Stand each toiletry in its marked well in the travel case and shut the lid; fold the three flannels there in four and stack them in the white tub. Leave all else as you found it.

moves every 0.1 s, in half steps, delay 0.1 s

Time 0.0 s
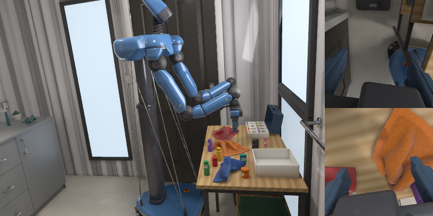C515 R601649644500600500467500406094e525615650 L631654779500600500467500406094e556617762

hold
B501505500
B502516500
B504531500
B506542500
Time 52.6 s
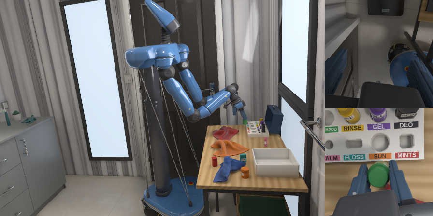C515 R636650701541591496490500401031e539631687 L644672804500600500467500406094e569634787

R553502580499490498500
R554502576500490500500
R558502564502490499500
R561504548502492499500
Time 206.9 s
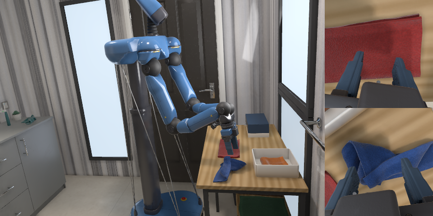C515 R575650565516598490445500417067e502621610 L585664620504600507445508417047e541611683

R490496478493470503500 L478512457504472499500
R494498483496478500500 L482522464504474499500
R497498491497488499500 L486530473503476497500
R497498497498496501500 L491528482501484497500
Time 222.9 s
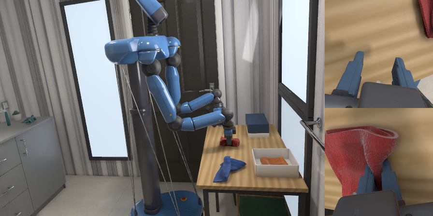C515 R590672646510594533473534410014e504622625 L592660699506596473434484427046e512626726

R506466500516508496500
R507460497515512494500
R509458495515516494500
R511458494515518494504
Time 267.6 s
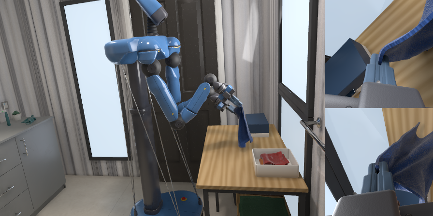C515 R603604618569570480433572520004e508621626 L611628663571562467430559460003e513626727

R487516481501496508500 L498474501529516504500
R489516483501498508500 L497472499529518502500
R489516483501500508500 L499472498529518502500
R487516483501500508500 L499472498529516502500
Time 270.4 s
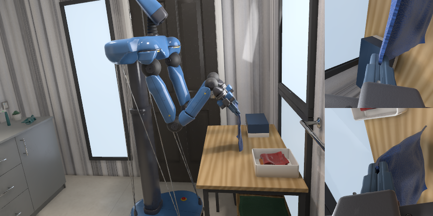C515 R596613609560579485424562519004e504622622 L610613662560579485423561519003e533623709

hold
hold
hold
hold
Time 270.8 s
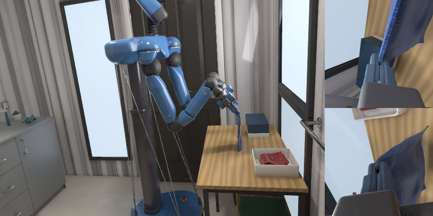C515 R596613609560579485424562519004e504622622 L610613662560579485423561519003e533623709

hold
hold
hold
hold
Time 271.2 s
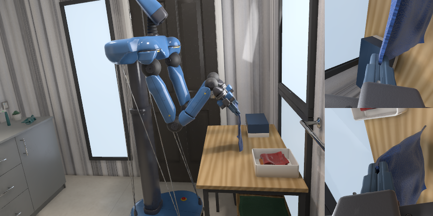C515 R596613609560579485424562519004e504622622 L610613662560579485423561519003e533623709

R512504493 L512504498
R526508488501500502500 L527508492
R535516485501498504500 L536516489501500504500
R536522482501498504500 L538522488
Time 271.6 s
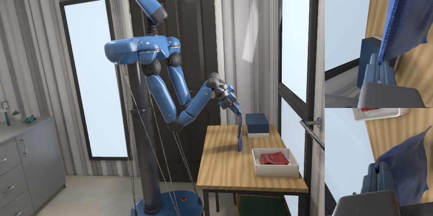C515 R599614607559579485423561520004e506622622 L612614662560579485423561519003e534622709

R517524487501500504500 L519524493501500504500
R492522496501500504500 L492524501501500504500
R472516504500500504500 L470518507501500504500
R459510509500500506500 L459510509501500504500
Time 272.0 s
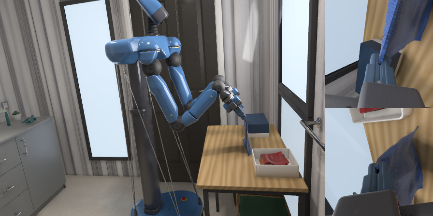C515 R603619605557581486421558520004e507621621 L617619660557581486421558519003e535622708

R455510510502500506500 L455508510502500506500
R457512510502500506500 L457510510501500508500
R457512510501500508500 L457512510501500508500
R458512507501500508500 L459512509503502507500
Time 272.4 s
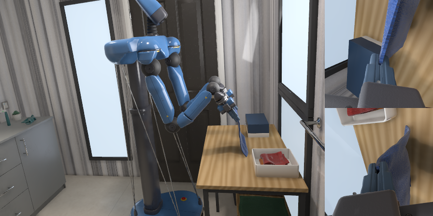C515 R594622607554583487419556520004e500623622 L607622662554583487419555520003e530623711

R466510506500500506500 L467510508
R476506505 L477506507501500504500
R488502502501500502500 L489504504
hold
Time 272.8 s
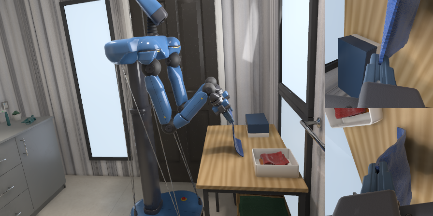C515 R586624609551585487417552520004e495624622 L600624664550585488417552521003e526624714

hold
L500500500
hold
hold
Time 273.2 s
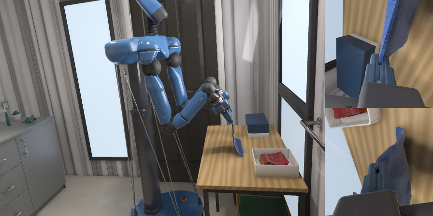C515 R586624609550586488417552520004e495624622 L600624664550586488417551521003e526624714

hold
R490510502501502504500 L490508502501500502500
R478520504500502506500 L481518505502500506500
R465530509501500508500 L467530508501500508500
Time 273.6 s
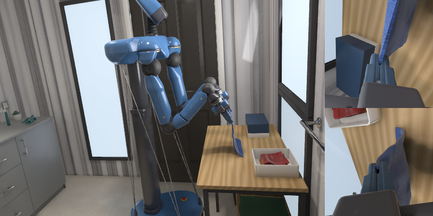C515 R585625609549586488417551521004e494625623 L598625664550586488417551521003e525625715

R455540510502500512500 L456540512502500510500
R449544513502500512500 L450544514502500512500
R449546513502500512500 L447546513503500514500
R451546512505500513500 L449546513505500513500
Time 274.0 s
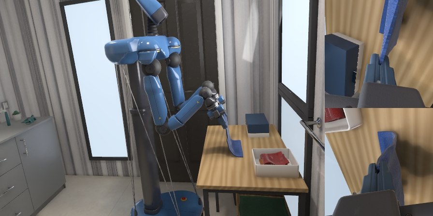C515 R576633611543590489413544522004e485626624 L590633666543589489413545522003e519626721

R451546512505500513500 L451546512505500513500
R451544512504500516500 L451544512504500516500
R451542512504500516500 L451542512504500518500
R449542513504500516500 L451542512504500518500
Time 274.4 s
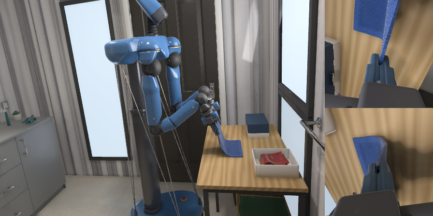C515 R565643614534594492409535523004e475626625 L578643669534594492409535523003e513626728

R448542511504500518500 L451542512504500516500
R450540510504500518500 L449542513504500516500
R455538510504500516500 L454538513504500516500
R465530509502500512500 L465530509503500514500
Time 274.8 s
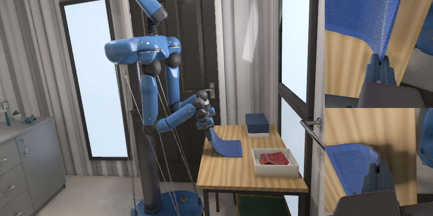C515 R554653616522597495406523524004e467625625 L567653672522597495406523524003e509625733

R477520507502500510500 L477520507502500510500
R486510503 L489510504
L496502501
hold
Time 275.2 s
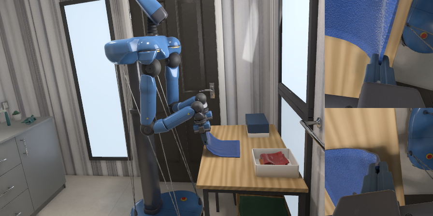C515 R548658618515599496404516524004e463625625 L562658673515599496404516524003e507625736

hold
R509498497 L512496498
R523494493501500502500 L526494495501502502500
R537490490501502504500 L541490491
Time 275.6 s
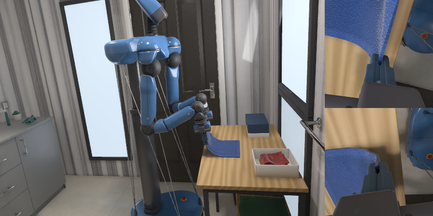C515 R549657618515599496404516524004e464625625 L563657673515599496404516524003e507625735

R548488486501502504500 L551488487501502504500
R552488485500502504500 L557488487502502506500
R552492485500502506500 L559490487502502506500
R550500486503504507500 L557500487502504506500
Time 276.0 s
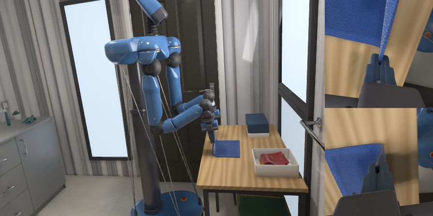C515 R560655615512599497404512526004e477626624 L575655670512599497404512526003e514626726

R546510487503504507500 L555512486503504507500
R544516488501504508500 L553518487503502507500
R545520490502504510500 L551520487503502509500
R539524490502502510500 L545522490503502509500
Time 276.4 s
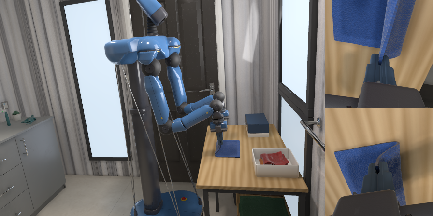C515 R571658612505600499404506529004e491625623 L587658667506600499404506528003e524625717

R533526490503498509500 L541524491503500509500
R529526491503498507500 L535526491501498508500
R527526492501498508500 L533528492501496508500
R525526493502496510500 L530528493503498509500
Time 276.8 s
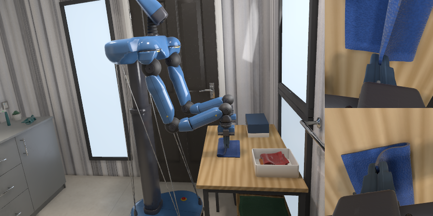C515 R578664610498600501404498528004e501623621 L596664664498600500404498528003e534623711

R525526493502496510500 L530526493503498507500
R521524494503498507500 L527524492503498507500
R519522495503500507500 L521520494503498509500
R518520496502500510500 L518518496501500508500
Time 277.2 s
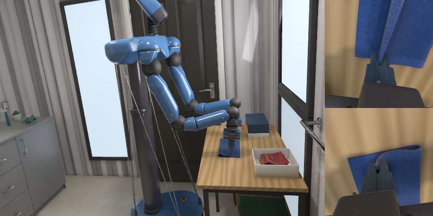C515 R583669608491600503404491526004e509620620 L602670663491600503404491526003e541620707

R516518496502500510500 L518518496501500508500
R514516497501500508500 L515518499503500507500
R509514497500500506500 L510516498502500506500
R504510499501500504500 L504510499501500504500
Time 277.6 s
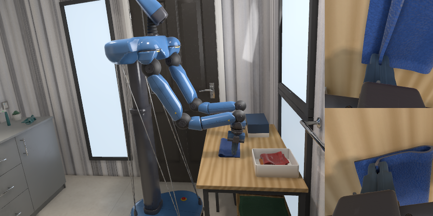C515 R587673608485599504405484526004e517617618 L606674662485599504405484526003e547617704

R499506498 L500504500501500504500
R499502498
hold
hold
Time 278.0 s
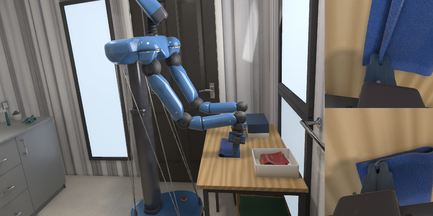C515 R587675607484599504405483526004e518617618 L606675661483598505405482526003e549616703

R500500500
R500500500501500502512 L501500502500500500513
R504500499 L504500500
R507498497498500501519 L507498497500500500521
R509496497 L509496497
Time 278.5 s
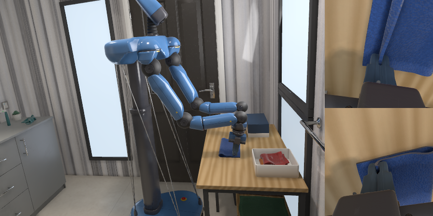C515 R588675607483598505405483526004e519616618 L607675661483598504405483526008e549616703

R508498499500500500522 L510498498500500500516
R508498499 L508498499
R507496497500500500507 L507496497500500500508
R507496497 L507496497
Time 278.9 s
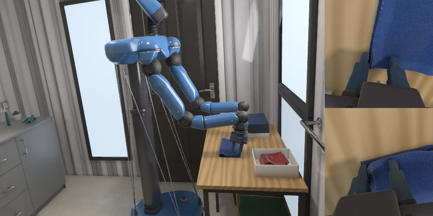C515 R590674607483598504405483526038e521615617 L609674661483598504405482526037e551615702

R507498497500500500508 L507498497500500500507
R507498497 L508498499
R506498500 L508498499
hold
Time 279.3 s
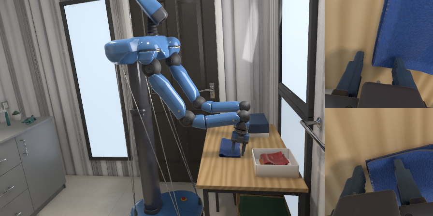C515 R592674606483598504405483526046e523614617 L610674660483598505405482526046e553614701

hold
R500498500
hold
L500498500
R502494499 L502494499
R502488499 L502486499
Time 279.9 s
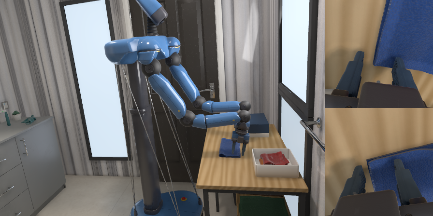C515 R592674606483598504405483526046e523614617 L611674660483598505405482526046e553613701

R504478499499500498500 L504478499499500498500
R506470498498500494500 L506470498498500494500
R506464498497500486500 L506464498497500486500
R506462498497500480500 L506462498495500481500
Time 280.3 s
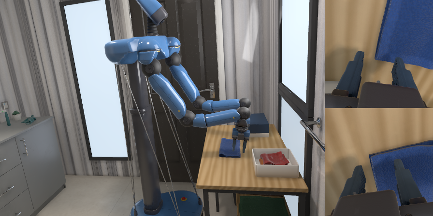C515 R593668606487599503405486527046e523614617 L612668660487599503404486526046e553613701

R504468499495500481500 L504468499495500481500
R502476499496500484500 L502476499496500484500
R503488501 L500488500499500492500
R502498499499500498500 L502498499
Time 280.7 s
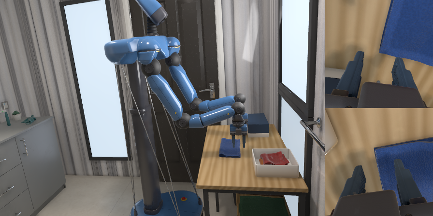C515 R594662605500600500404500527046e517617618 L613662660500600500404500526046e548617703

hold
hold
R495496493500494500500 L494498496500494500500
R489490483497486499503 L489496489500486500500
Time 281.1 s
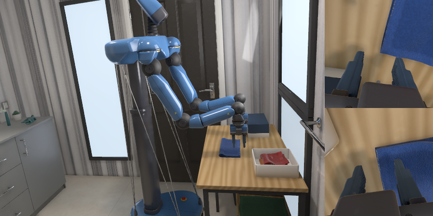C515 R594662605500600500403500526046e517617618 L613662660500600500403500526046e548617703

R482486468496478495500 L483496483500476500500
R479484455496472495505 L479494478500470500500
R477482451496468495500 L478494474500468500500
R477482451496468495503 L478496474500466500500
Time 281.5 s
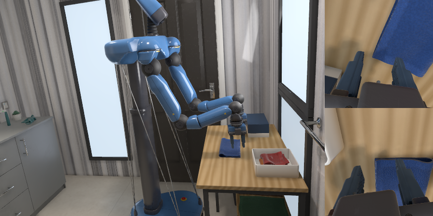C515 R590659597503600498400504508051e513619617 L609661655500600500400500507046e546617702

R477482451494468496500 L478496474500466500500
R478482453493468494500 L478494474500466500503
R478480453493468494500 L477494472498466501500
R476482453494468496504 L477496472498466501500
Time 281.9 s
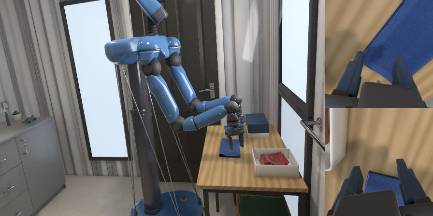C515 R585655587509599495402508483053e509620614 L604660649500600500402500480046e545617700

R478484457495468498500 L476498470500468500500
R482488462495468498500 L477500468502468499500
R486492467493468498500 L477504462501468497500
R488494473492468501504 L476506458503468497500
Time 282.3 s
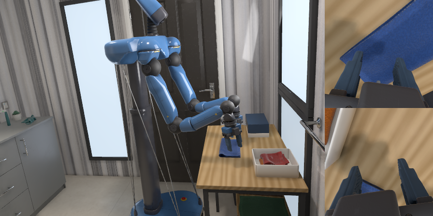C515 R581651577513599494410509458057e505621612 L599660642500600501410501456049e543617698

R488496474492466501500 L475508456503468497500
R488496474492466501503 L475508456501470497500
R488496474493468503500 L473508457501470497500
R489496476493468503500 L472508455503470497500
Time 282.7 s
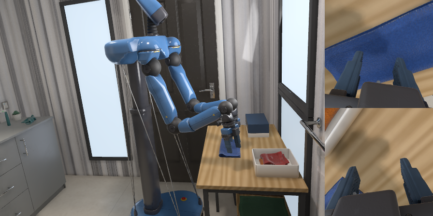C515 R578651571514599491423505436064e504621611 L593662633502600503423504436049e542615693

R488496474494468500500 L475510456503470497500
R488496474494466500504 L475510456503468497500
R487496477492466501500 L474508454501468497500
R487496477492468501500 L473508457502470499500
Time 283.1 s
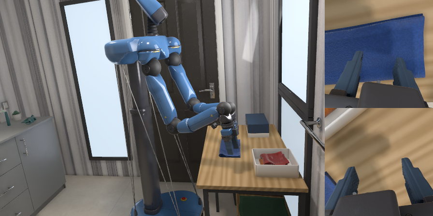C515 R576650566516598490442501418068e503621610 L587664622504600507442508419049e541612686

R489496476493470503500 L476510458503470497500
R490496478493470503500 L478512459503470497500
R492496484496478501500 L480522465504474499500
R497498491498488501500 L485530471504478499500
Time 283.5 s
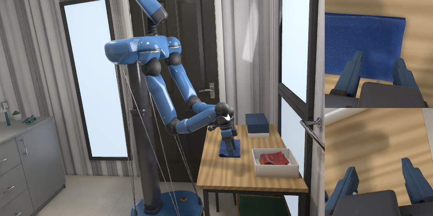C515 R573649561517598489463495407068e502621609 L582667613504599510462511408049e541608678

L491528482501484497500
R500500500 L496520489499490498500
L499510496500496500500
hold
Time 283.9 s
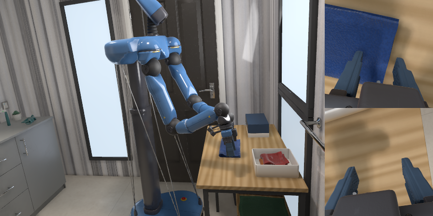C515 R573649560517598489466495406068e502621608 L580673609504599512472513405049e542604673

L500500500
hold
hold
L500504500
L498510501
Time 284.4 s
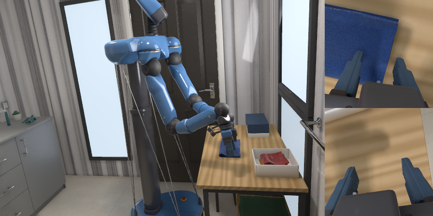C515 R573649560517598489466495406068e502621608 L580673609504599512472513405049e542603673

L500514500
L500514500
L500512500
L500508500
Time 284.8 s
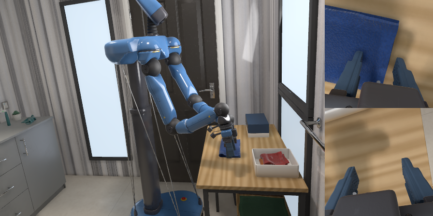C515 R573649560517598489466495406068e502621608 L580676609504599512472513405049e542603672

hold
hold
L499500503502500499495
L500500504
L502500506504500499493
